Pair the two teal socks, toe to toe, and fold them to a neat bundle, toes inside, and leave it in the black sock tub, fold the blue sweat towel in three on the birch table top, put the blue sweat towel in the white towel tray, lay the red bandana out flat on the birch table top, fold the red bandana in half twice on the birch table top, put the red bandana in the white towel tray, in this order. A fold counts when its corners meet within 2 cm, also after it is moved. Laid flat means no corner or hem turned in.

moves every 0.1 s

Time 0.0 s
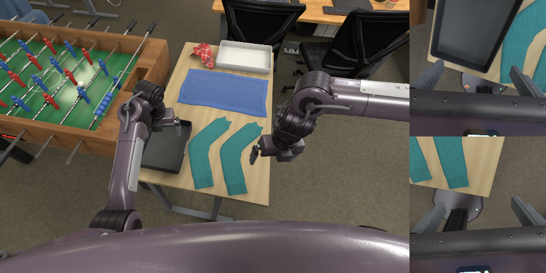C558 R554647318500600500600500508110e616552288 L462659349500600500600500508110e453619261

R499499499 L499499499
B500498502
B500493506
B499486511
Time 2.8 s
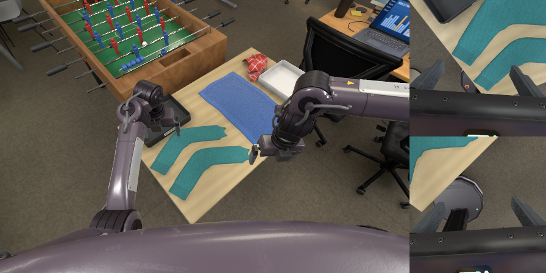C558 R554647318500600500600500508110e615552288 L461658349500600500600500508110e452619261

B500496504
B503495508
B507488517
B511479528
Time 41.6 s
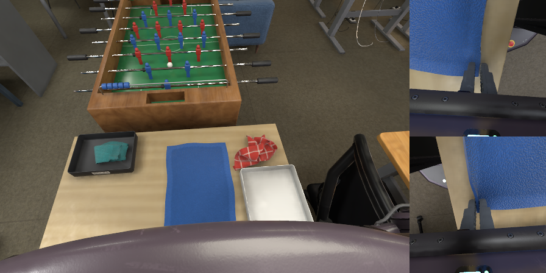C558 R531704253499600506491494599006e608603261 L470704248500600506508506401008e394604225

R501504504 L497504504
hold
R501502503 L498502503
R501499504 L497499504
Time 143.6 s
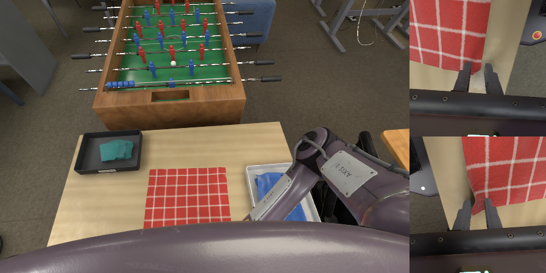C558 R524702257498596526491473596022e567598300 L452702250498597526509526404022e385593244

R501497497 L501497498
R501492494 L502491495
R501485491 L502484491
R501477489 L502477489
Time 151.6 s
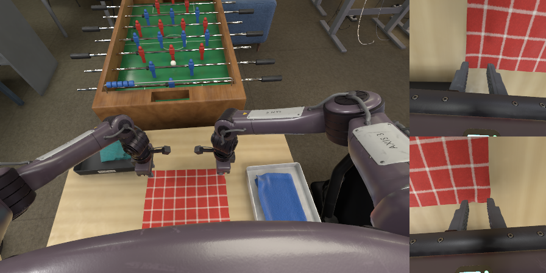C559 R518692329500600497495503600030e574579308 L448691326501600496505496400030e404596273

R499504510 L500505510
L500501501
R501499498500500500500
R501500499
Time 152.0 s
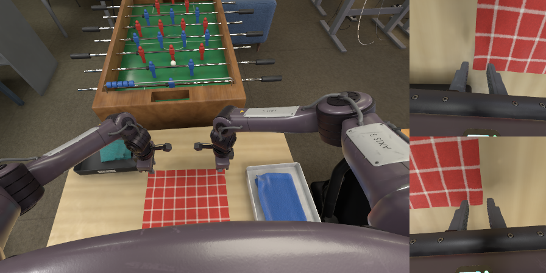C558 R518693332500600497496503600030e572580309 L448693329500600497504497400030e406596276

hold
hold
R501505499 L501505499
R501511499e491504500 L501511498
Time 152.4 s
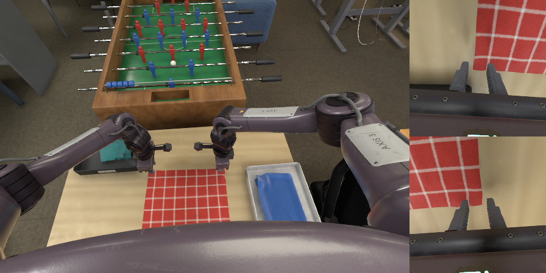C558 R518694332500600497496503600030e571580308 L448694329500600497504497400030e406596275

R501518499 L501517498500499500500
R501521500 L500521499
R501519499 L500520499
R501514499 L501514499
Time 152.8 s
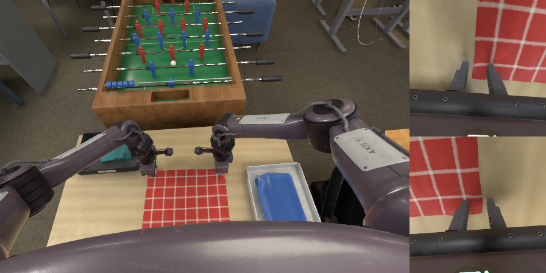C558 R518703333500600496496504600030e567584307 L448703329500600497505497400030e410599276

R501508499 L501507498
R500503498500499500495 L501502498500500500494
R501503497 L501503497
R501503495500500500489 L501503495499500500489
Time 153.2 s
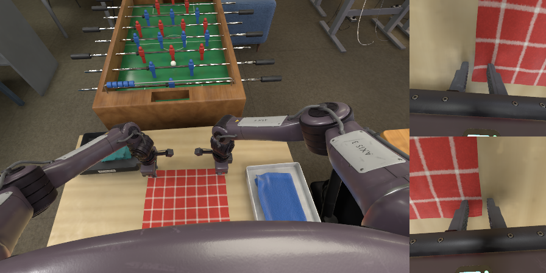C558 R518704333500600497495503600030e566586307 L448704330500600497505497400029e411600277

R501503494 L501503494
R501503493499500500483 L500503495500500500490
R501503492 L500503492500500500490
R501503492499500500474 L500503492500500500495
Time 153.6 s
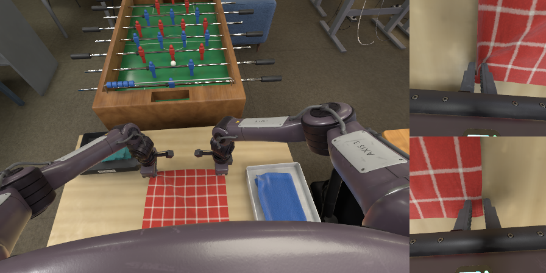C558 R517704331500600497495503600014e567586307 L448704328500600497505497400008e410600276

R502503494 L500503492
R502503495 L499503494
hold
hold
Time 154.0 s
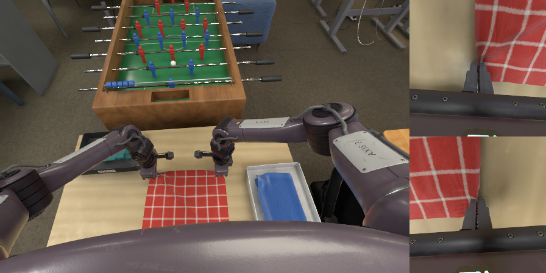C558 R517704330500600497496503600002e568586307 L448704327500600497505497400002e409600274

R502501495 L499501495
R502498494 L499498493
R502491493 L499491492
R502484492 L500483492
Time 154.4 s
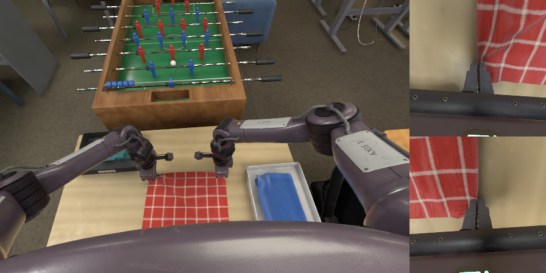C558 R518702328500600496496504600002e570585306 L448702324501600497505497400002e407599273

R502484492 L500483492
R502488494 L500488493
R501493497 L500494496
L500498499
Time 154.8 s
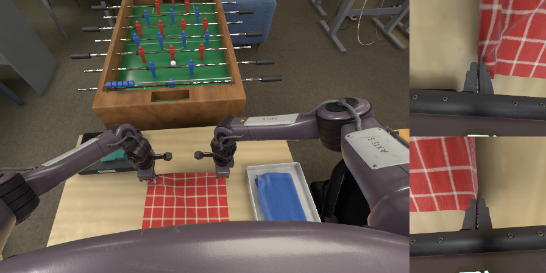C558 R518697326500600496496504600002e573582307 L448697322500600497505497400002e404598272

hold
hold
hold
R502493492502500500500 L500493492502500500500
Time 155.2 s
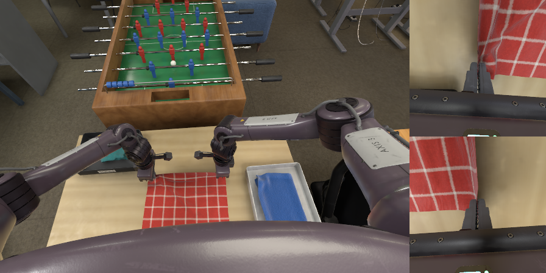C558 R518697326500600496496504600002e573582307 L448697322501600497505497400002e404598271

R502486483504500500500 L501486484504500500500
R502477472507500500500e518489500 L501477474506500501500
R503470463508500500500 L501469466508501501500
R503465460509501500500 L501466462509501500500
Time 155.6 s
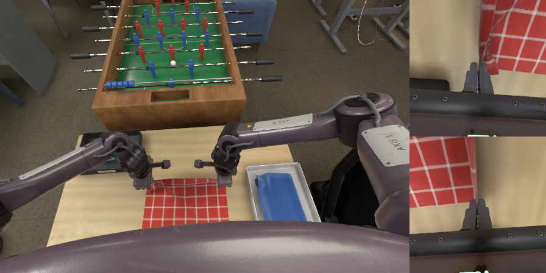C558 R518688315500600505496495600002e582578306 L449688312500600505504505400002e394595262

R502466458509501500500 L501467461509500500500
R502473456509500500500 L501472458509500501500
R502480455509500500500e495503500 L501479456509501501500
R502489456508501500500 L501489456508501500500
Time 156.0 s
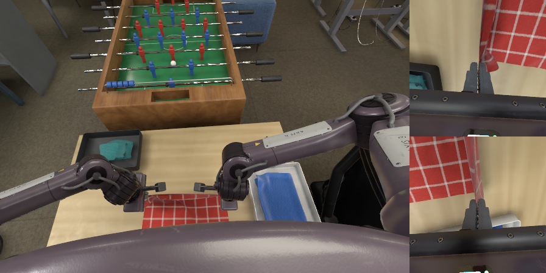C558 R519676296499598519497481598002e585578306 L449676294500598519503519402002e383587249

R501496457507501499500 L501497458507501500500
R501502460506501499500 L501502461506501500500
R501505467505501500500 L500505467505501500500
R502508471504500500500 L500508471504500501500
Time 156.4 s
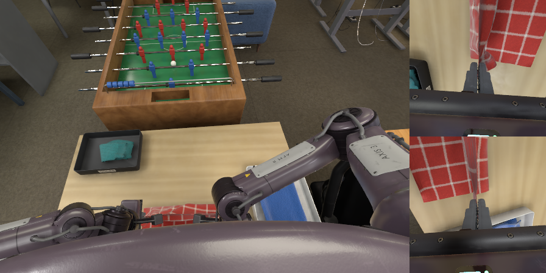C558 R520676280499596528498472596002e577588304 L450676278501596528502528404002e377578238

R502513473504500500500e481523490 L501513473504500501500
R502524474503500500500e482520491 L500524473504500501500e505512499
R501534475503500500500e482515493 L499534474504500501500
R501537476e478510496 L499537477
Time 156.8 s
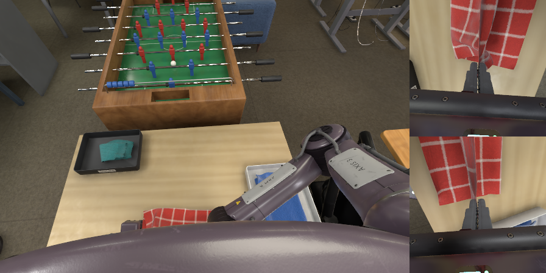C558 R520686268499594533498467594002e569597300 L450686267499595533502533406002e379583237

R502534478501500500500e475507498 L500535478502500500500
R502529481e476506497 L501530481
R501523485500500500500 L501523485
R501515489 L500514489
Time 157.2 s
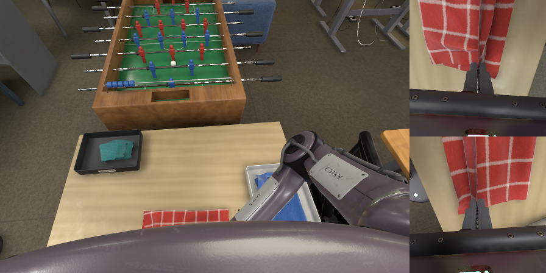C558 R520699260499594535498465594002e559600298 L450699259500594534502534406002e384591236

R502507493 L500507494
R502503497
L501500499
hold
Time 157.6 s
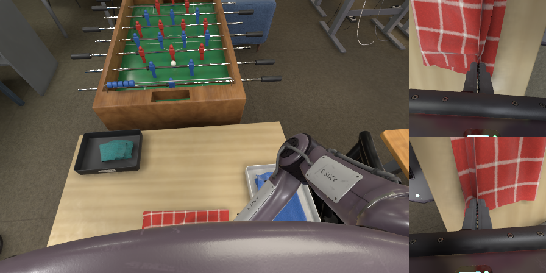C558 R520701259499594534498466594002e558601297 L450701257500594534502534406002e384593236

hold
R501491502 L500491501
R501481506 L500482503
R501470511499500500500 L500471509
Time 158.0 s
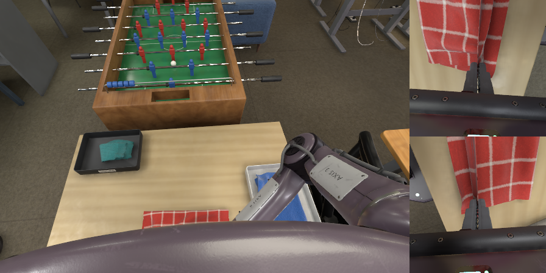C558 R520697260499594534498466594002e562600298 L450697258500594534502534406002e383591236

R501462516498500500500 L501463514498500501500
R502464521498500500500 L501466518496500500500
R502471523497501500500 L501472520496500500500
R501475523496501499500 L501476520495500500500
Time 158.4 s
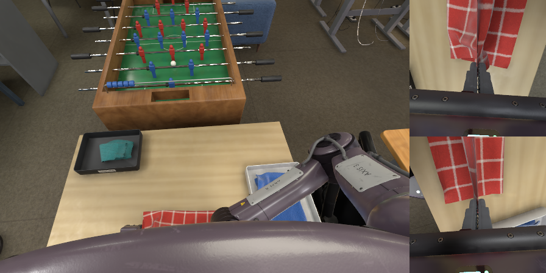C558 R520682269499596529498470596002e576598297 L450683266500595530502530405002e377581236

R501480522495500499500 L500481520495500500500
R500485521496500500500e517483507 L499485520495500500500
R500487522496500500500e516484506 L500486520495500500500
R501487525495500500500 L500488524495500501500
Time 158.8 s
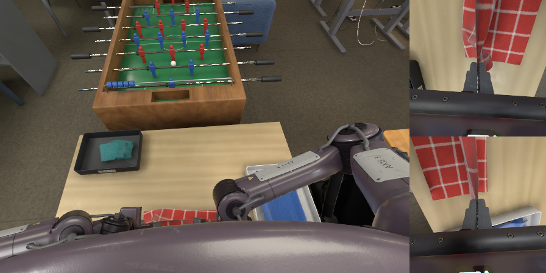C558 R520675278500597523498477597002e583591300 L450676275501597523502523403002e377578238

R501489532494500500500 L499490531494500501500e512518527
R501495536494500500500 L498494537493500501500
R501505535496500500500 L499503537495500501500
R501513530498500500500 L499510532497500500500
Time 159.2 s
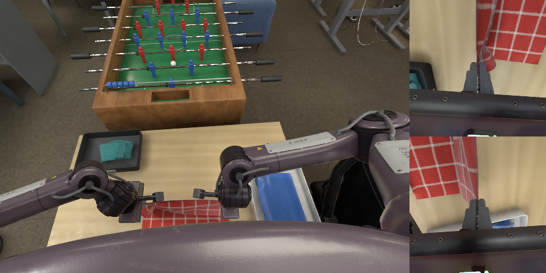C558 R519673293500599514498486599002e589584301 L450674290500599515502515401002e382586249

R501514520 L499511523
R501511508501500500500 L500509513
R501508494503500500500 L500507501503500501500
R501506480505500500500 L500506489505500501500
